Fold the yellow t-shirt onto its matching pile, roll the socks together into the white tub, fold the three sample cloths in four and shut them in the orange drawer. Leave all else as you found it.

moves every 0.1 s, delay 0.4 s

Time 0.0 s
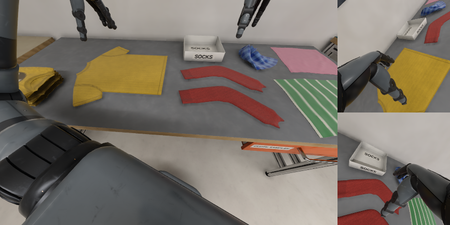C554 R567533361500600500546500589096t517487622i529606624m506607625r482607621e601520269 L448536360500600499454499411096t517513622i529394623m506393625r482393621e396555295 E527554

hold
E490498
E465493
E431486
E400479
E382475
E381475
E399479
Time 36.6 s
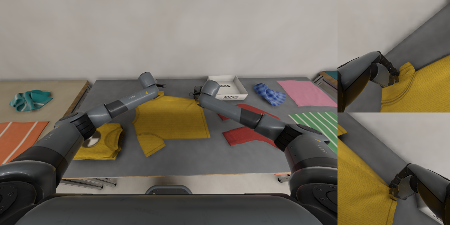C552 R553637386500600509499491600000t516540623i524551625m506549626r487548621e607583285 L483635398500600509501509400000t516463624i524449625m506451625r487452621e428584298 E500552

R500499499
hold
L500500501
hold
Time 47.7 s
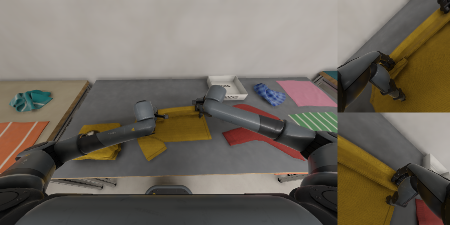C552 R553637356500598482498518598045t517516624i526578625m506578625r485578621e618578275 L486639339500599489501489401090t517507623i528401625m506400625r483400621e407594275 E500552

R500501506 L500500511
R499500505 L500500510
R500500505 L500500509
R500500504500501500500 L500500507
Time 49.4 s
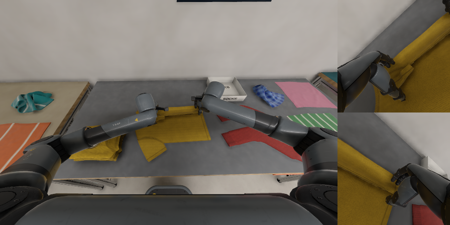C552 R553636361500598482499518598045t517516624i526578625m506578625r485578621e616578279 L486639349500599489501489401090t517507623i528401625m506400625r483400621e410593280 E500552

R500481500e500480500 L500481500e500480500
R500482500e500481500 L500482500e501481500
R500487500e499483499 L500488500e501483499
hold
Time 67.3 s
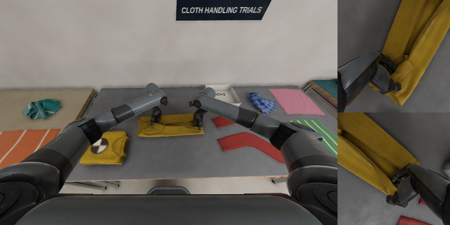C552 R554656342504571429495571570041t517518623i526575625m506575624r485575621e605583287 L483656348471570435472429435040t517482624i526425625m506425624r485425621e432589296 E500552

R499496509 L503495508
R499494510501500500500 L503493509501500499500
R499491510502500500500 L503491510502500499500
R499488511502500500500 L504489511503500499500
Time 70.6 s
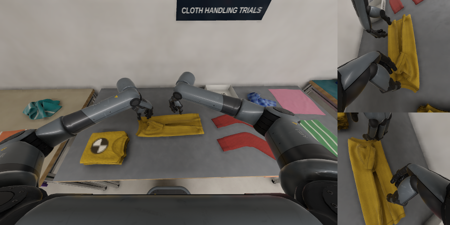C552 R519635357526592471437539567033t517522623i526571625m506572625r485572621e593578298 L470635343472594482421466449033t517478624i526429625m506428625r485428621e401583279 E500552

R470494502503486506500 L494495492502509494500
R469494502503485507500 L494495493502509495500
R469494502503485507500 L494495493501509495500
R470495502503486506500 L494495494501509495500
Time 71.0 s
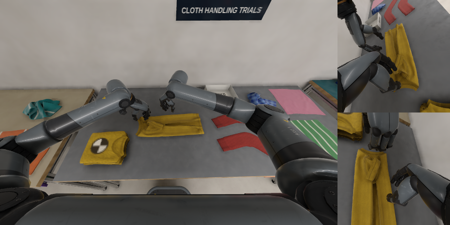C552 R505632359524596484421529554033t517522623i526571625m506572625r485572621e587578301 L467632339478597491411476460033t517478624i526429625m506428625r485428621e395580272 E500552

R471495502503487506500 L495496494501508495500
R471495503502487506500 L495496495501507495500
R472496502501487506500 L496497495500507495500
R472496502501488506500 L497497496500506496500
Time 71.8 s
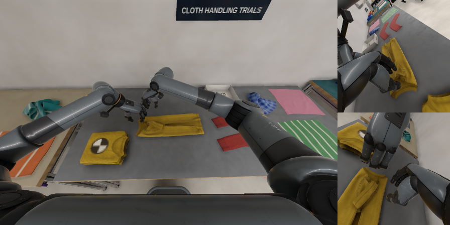C552 R479628361510599498402510517033t517522623i526571625m506572625r485572621e570577306 L463628334493600498402492483033t517478624i526429625m506428625r485428621e389576264 E500552

R481498502500492503500 L499499498500503498500
R483498502500493503500 L499499499500503498500
R490498501 L500499499
hold
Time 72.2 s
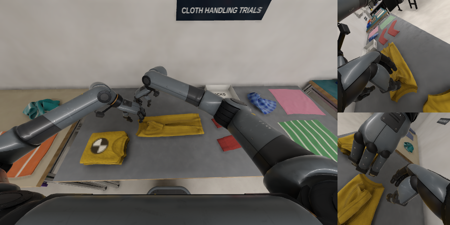C552 R468626362503600500400503501033t517522623i526571625m506572625r485572621e560576307 L462627333498600500400498490033t517478624i526429625m506428625r485428621e388576262 E500552

hold
hold
hold
hold
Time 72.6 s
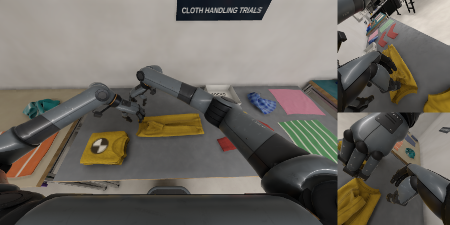C552 R462626362500600499400500494033t517522623i526571625m506572625r485572621e551574307 L462627333500600500400500494033t517478624i526429625m506428625r485428621e388576262 E500552

R500502500 L500502500
R500507500e501504501 L500507500e499504501
R500515500e502513501 L500514500e499512500
R500521500e501521500 L500521500e500520500
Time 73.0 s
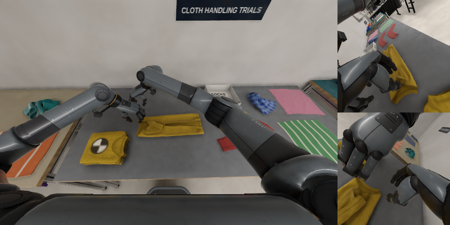C552 R462626363500600500400500494033t517522623i526571625m506572625r485572621e551574307 L462627333500600499400500494033t517478624i526429625m506428625r485428621e388576262 E500552

R500526500e499523499 L500526500e501524499
R500525500e499522499 L500526500e501522500
R500521500e500521500 L500522500e500520500
R500520499e500521500 L500520500e500521500
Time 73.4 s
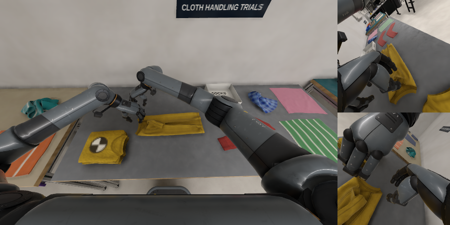C552 R462626363500600500400500494033t517522623i526571625m506572625r485572621e551572307 L462627333500600500400500493033t517478624i526429625m506428625r485428621e388574262 E500552

R500520499e501520500 L500519500e500521500
R500521500e500520500 L500521500e500521500
R500520500e500521500 L500521500e500520500
R500519500e500521500 L500520500e500520500
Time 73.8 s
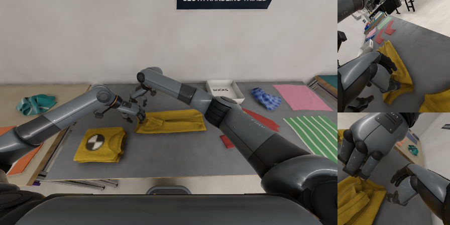C552 R462627363500600500400500494033t517522623i526571625m506572625r485572621e551573307 L462629333500600500400500493033t517478624i526429625m506428625r485428621e388575262 E500552

R500516500e501519501 L500515500e499519500
R500509500e502513501 L500509499e499513500
hold
hold
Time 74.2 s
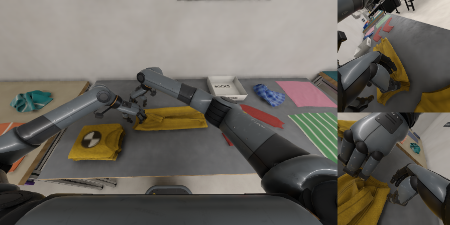C552 R462627362500600500400500494033t517522623i526571625m506572625r485572621e551573307 L462629333500600499400500493033t517478624i526429625m506428625r485428621e388575262 E500552

hold
L501500500
R500501500
R500504500 L500503500
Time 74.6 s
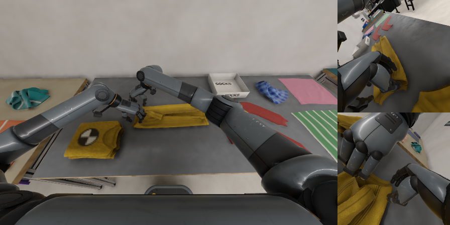C552 R462625362500600500400500494033t517522623i526571625m506572625r485572621e552573307 L462627333500600500400500493033t517478624i526429625m506428625r485428621e388575262 E500552

R501508499 L500508500
R501511498 L500511500
R501512499 L500512500
R501512499 L500512499
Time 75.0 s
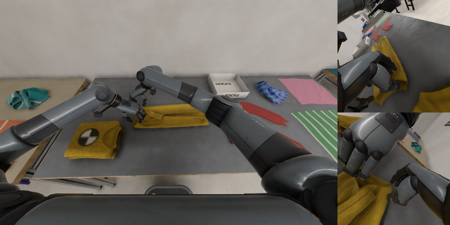C552 R462626362500600500400500494033t517522623i526571625m506572625r485572621e552573307 L462627333500600500400500493033t517478624i526429625m506428625r485428621e388575262 E500552

R500512498 L500512499
R500510499 L500510500
R500506500 L500507500
R500505500 L500505500
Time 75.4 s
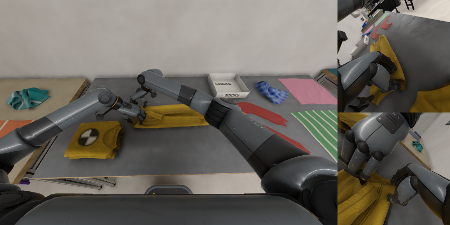C552 R463631362500600500400500494033t517522623i526571625m506572625r485572621e551575306 L462632333500600499400500494033t517478624i526429625m506428625r485428621e388577262 E500552

R500504499 L500504500
R500504500 L500504500
Rt499500501 L500504500
Li500499500
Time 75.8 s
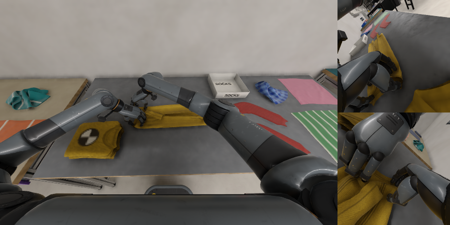C552 R463634362500600500400500494033t517522623i526571625m506572625r485572621e550577306 L462636333500600500400500494033t517478624i526429625m506428625r485428621e389579261 E500552

R501504500 L499504500
hold
hold
Rt500499500 L499505500m500499501
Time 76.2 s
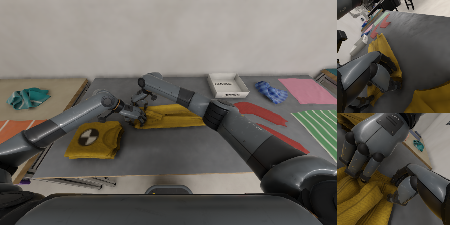C552 R462634362500600500400500494033t517522624i526571625m506571625r485572621e550577306 L462636333501600500400501494032t517478624i526429625m506429624r485428621e389579262 E500552

Li500498501
Rt501499500 L499504500
Lm500498501
Rt501499500
Li500498500
hold
Rt500505500i500495500m500495500r500496500 L500505500t500494500i500505500m500505500r500505500
R502505501 L501504500i500504500
R503505501i499495500m500495500r500495500 L501504500t500494500i500505500m500505500r500505500
Rt500505500i499494500m500495500r500496500 L501504500t500495500i500505500m500505500r500504500
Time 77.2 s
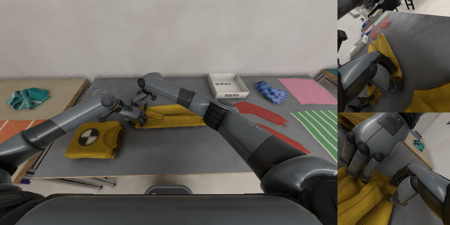C552 R462634362500600500400500494033t517522624i526571625m506572625r485572621e550577306 L462636333501600500400501494033t517478624i526429625m506429625r485428621e389579262 E500552

R502504501t500504500m500495500r500496500 L501504501t500495500m500505500r500504500
R502504501t500505500i499494500m500495500r500496500 L501505501t500495500i500505500m500505500r500504500
R503505501t500505500i499494500m500495500r500496500 Lt500494500i500505500m500505500r500504500
R503505501t500506500i499494500m500494500r500496500 L500504500t500494499i500505500m500505500r500504500
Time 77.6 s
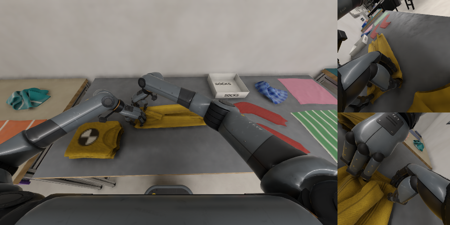C552 R463634362500600500400500494024t517526624i525566625m506566625r486567621e550577306 L462636333501600500400501493022t517472624i525433625m506434624r486434621e389579262 E500552

R503505501t500506500i499493500m500494500r500495500 L501504501t500493499i500505500m500505500r500504500
R503505501t500507499i499493499m500494499r500495500 L501505501t500493499i500505500m500505500r500504500
R503505501t500508499i499492499m500494499r500495500 L501505501i499505500m500505500r500504500
R503505501t500502499i499493498m500494499r500495500 Lt501495500i499506500m500505500r500504500
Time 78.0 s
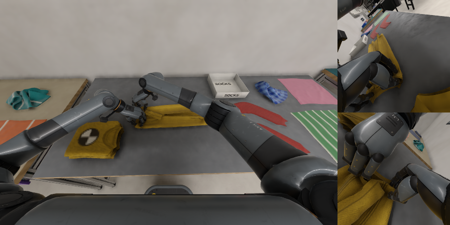C552 R464634362500600500400500494015t516529624i525559625m506561625r486562621e551577306 L463636333501600500400501493012t516467624i525439625m506439624r486439621e389580263 E500552

R503505502m500494500r500495500 L500505501t501495500i499506500m500505500r500504500
R503505502m500494500r500495500 L500505500t501494500i499507499m500506500r500504500
Ri500497499m500494499r500495500 L500505500t501498499i499507498m500504499r500504500
Rt501510498i500496499m500497498r500495500 Lt502481494i499511496m500506497r500505500
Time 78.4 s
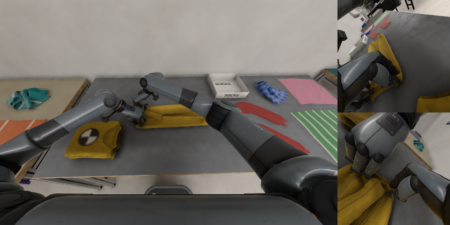C552 R465634362500600500400500494005t516533624i524553625m506556625r487556621e552577306 L465636333501600500400501494001t516462624i524444625m506445625r487444621e390580263 E500552

Rt503524492i499488495m500494496 Lt505467486i498519492m500510495
R502505501500500500500t505536484i498481491m500490494 L499504500t507457478i498524488m500513493
Rt505538481i498478489m500488493
Lr500501500
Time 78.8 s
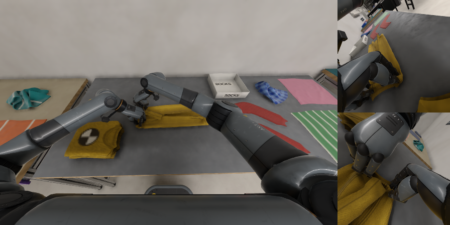C552 R465634362500600500400500494003t516531624i524550625m506551626r487550621e553578306 L465636333501600500400501494000t516464625i524448625m506447626r487449621e390580263 E500552

hold
hold
R503498502i498477489m500487494 L501498501
R505491502 L503491501499500501500
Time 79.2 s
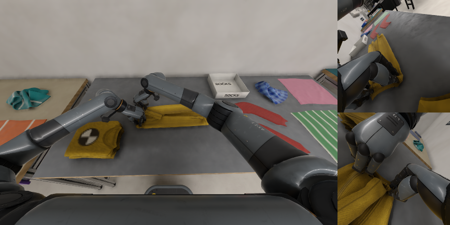C552 R465634362499600500400500494000t516535623i524550625m506552625r487547621e553578306 L465636333500600500400500494000t515462625i524449625m506447625r487452621e390580263 E500552

R507485502500500501500t506536482 L505485500
R508482501t507537482i498478488m500487493 L507482499500500502500
R509481500499500502500 L508481499
R509480501i498477488 L509481500500500502500
R510481501500500502500 L511481501500500502500
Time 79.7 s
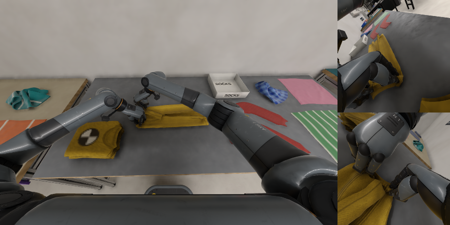C552 R467632362500600500400500494000t515536623i524549624m506551625r487547621e555577306 L466634333500600499400500494000t515462625i524449625m506447625r487452621e390580263 E500552

R511480501500500502500 L512480501500500502500
R514479501499500502500 L513479500500500502500
R515478501499499502500 L515478500499500503500
R516478501500500503500 L517477501499500503500
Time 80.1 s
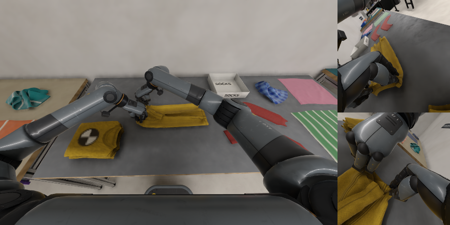C552 R470624363497600500400497494000t515536623i524550625m506551625r487547621e560576307 L469626333497600500400497494000t515461625i524449625m506447625r487452621e390577266 E500552

R518477502500500503500 L518477501500500503500
R520477502499500503500 L520477501500500503500
R520476501499500503500e519493499 L521477501500500503500
R521479501500500503500e520494498 L522478501500499504500
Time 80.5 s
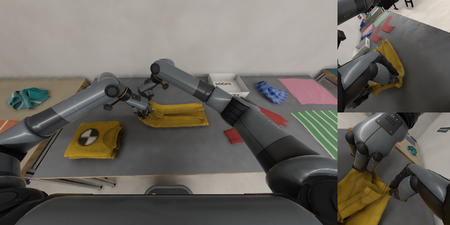C552 R475615363494600499400494493000t515536623i524550625m506551625r487547621e567575307 L474617333494600499400494494000t515461625i524449625m506447625r487452621e392576272 E500552

R522480502500500504500 L523480501500499504500
R523484502499500504500 L524483501500500504500
R524486502499500504500 L524486501500500504500
R524488501499499504500 L524488501500500504500
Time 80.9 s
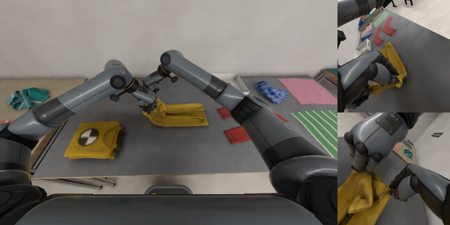C552 R483605363489599499401489494000t515536623i524550625m506551625r487547621e575573307 L483607334489599499401489494000t515461625i524449625m506447625r487452621e397573280 E500552

R524489502499499505500 L524489501500500504500
R524491502499500505500 L524491501500500504500
R523492502500500504500 L524492501500500504500
R522493501500500504500 L523493501499500504500
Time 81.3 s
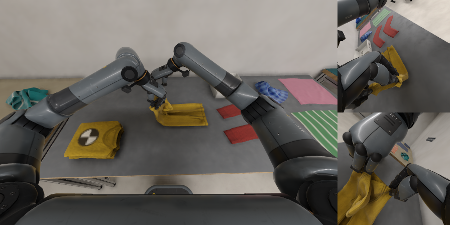C552 R493598364483599499402483494000t515536623i524550625m506551625r487547621e583572305 L493599335483598499402483494000t515461624i524449625m506447625r487452621e405571290 E500552

R520494501500500504500 L521494501500500504500
R519497501499500503500 L519495501500500503500
R516497501499500503500 L516497500500500503500
R509498501 L509498500
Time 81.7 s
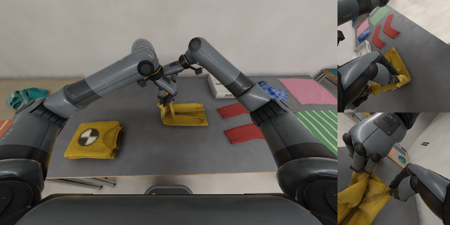C552 R503593365477597498403476493000t515536623i524550625m506551626r487547621e590573302 L503595335476597498403476494000t515461624i524449625m506447625r487452621e415568299 E500552

hold
R499500500 L500500500
hold
L500500500
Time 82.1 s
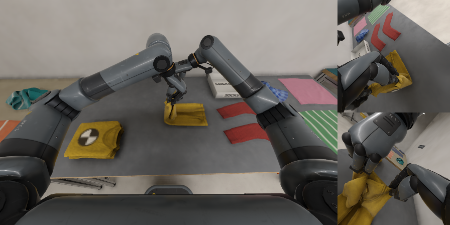C552 R511591365471596498404471494000t515536623i524550625m506551626r487547621e594574299 L511593336471596497405471494000t515461624i524449625m506447625r487452621e424565304 E500552

hold
hold
hold
hold
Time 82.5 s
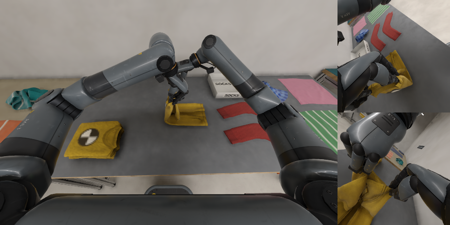C552 R512591366471596498405471494000t515536623i524550625m506551626r487547621e595574299 L512593336471596498405471494000t515461624i524449625m506447625r487452621e425565304 E500552

hold
hold
hold
hold
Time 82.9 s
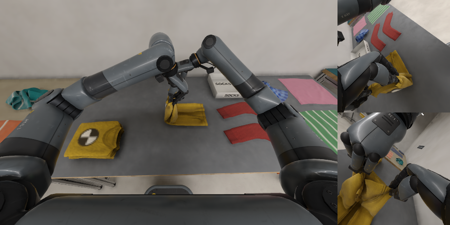C552 R512591366471596497405471494000t515536623i524550625m506551626r487547621e595574299 L512593336471596498405471494000t515461624i524449625m506447625r487452621e425565304 E500552

hold
hold
hold
hold
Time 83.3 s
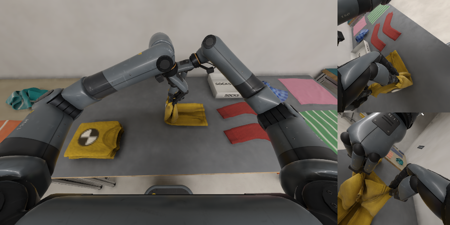C552 R512591366471596497405471494000t515536623i524550625m506551626r487547621e595574299 L512593336471596498405471494000t515461624i524449625m506447625r487452621e425565304 E500552

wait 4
R503500503 L503500503
R506501506500500501500 L506501507500500501500
R508502509500500502500 L509501509500500502500
R509503510500500502500 L510502510500499502500
R510503510500500502500 L511503510500499502500
R511504509501500502500 L511504509500500502500
R513505509501500503500 L513505508501500502500
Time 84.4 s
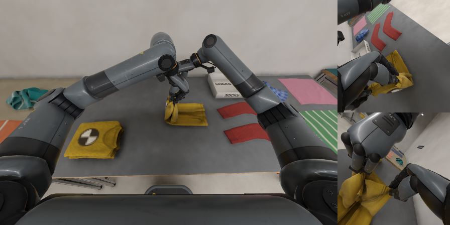C552 R513591367470595497405470494000t515536623i524550625m506551626r487547621e594574299 L513593337470595498405470494000t515461624i524449625m506447625r487452621e427565305 E500552

R514506508500500503500e502499499 L514506508501500503500
R515508506500500503500e504500498 L516508506500501503500
R516510505500501503500 L516510505500501504500
R518513504499501504500 L517513504500500504500
